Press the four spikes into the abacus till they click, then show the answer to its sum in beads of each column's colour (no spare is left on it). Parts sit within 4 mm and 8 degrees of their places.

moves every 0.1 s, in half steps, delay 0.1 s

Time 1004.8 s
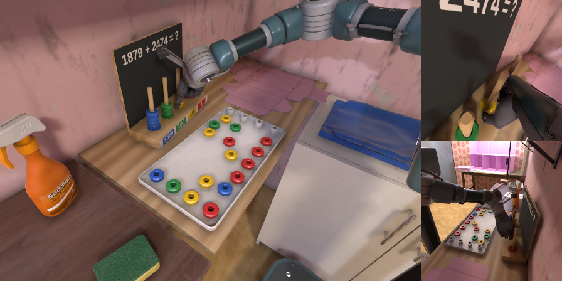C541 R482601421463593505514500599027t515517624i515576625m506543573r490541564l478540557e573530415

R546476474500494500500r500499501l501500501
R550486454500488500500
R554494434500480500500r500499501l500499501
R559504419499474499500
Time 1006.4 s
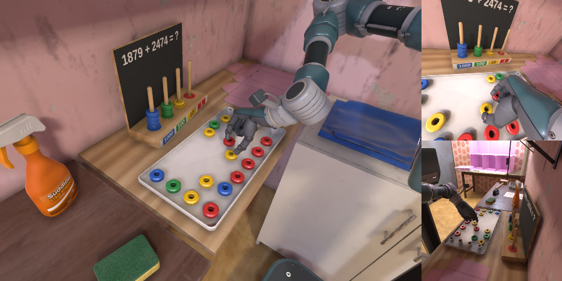C541 R524601370465593486463500593027t515517624i515576625m506543574r490540566l478539559e584530422

hold
hold
hold
R499510499
R500522500503500500500
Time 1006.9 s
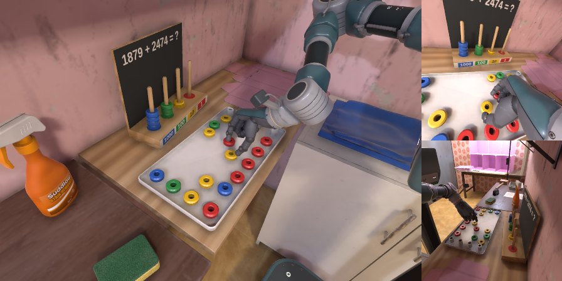C541 R524601369465593485462501592027t515517624i515576625m506543574r490540566l478539559e584530422

R500530500
R499530499
R499526499
R500522497
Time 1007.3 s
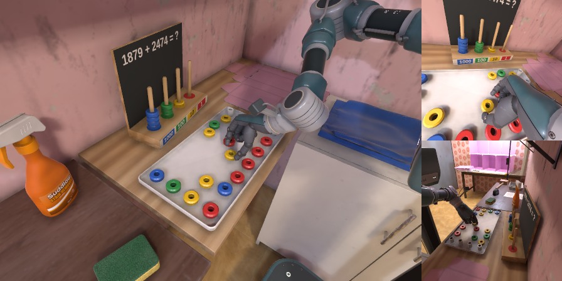C541 R523606370465593486462500592027t515517624i515576625m506543574r490540566l478539559e584533422

hold
R500504497
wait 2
Rt500506500i500494500
Rt500511500i501488500
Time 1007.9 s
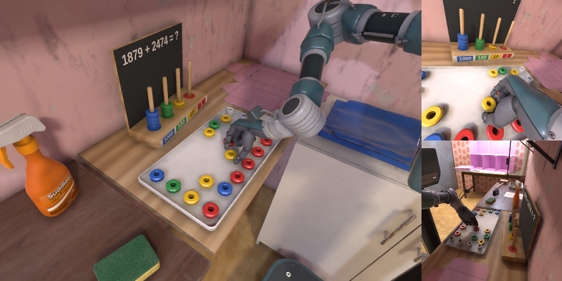C541 R523609370465593486462500592027t515517624i515576625m506543574r490540566l478539559e583535421

Rt500504499i501496499
Rt500501500i500498500
Rt500503499i500496499
Rt500508499i500491499m500500498r500500498l501501498
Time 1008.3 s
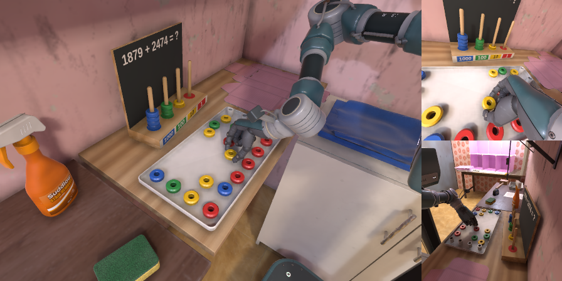C541 R523609370465593486462500592019t515523624i515571625m506543574r490540566l478539559e583535421

Rt501512497i502487497m500500497r500500497
Rt501511498m500500497l501501497
R500490497t501511498m500500497r500500497
R500472497m500500497r500500497l500500498
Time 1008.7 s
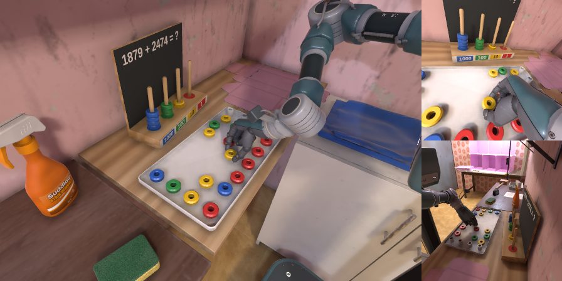C541 R523609370465593486462500592016t515524624i516568625m506543572r490540564l479540557e584535421

R496456504500502500500m500500497l500500498
R489450518500506500500m500500497r500500497l500500498e509458510
R476448536500512500500
R464446555500518500500m500500497r500501497l500501498
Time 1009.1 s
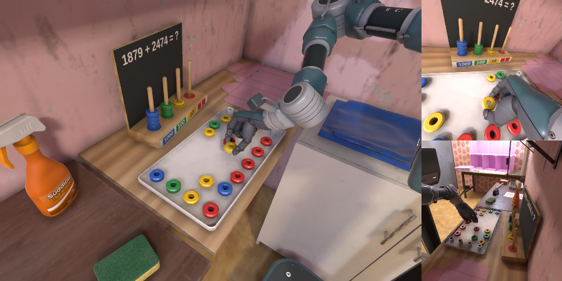C541 R523602371465593487464500593016t515524624i516568625m506543568r490540561l479540555e584530422

R455444566500522500500
R453446573500524500500i500489498m500500497r500501498l500501498
R450448573500524500500
R452450574501522501500
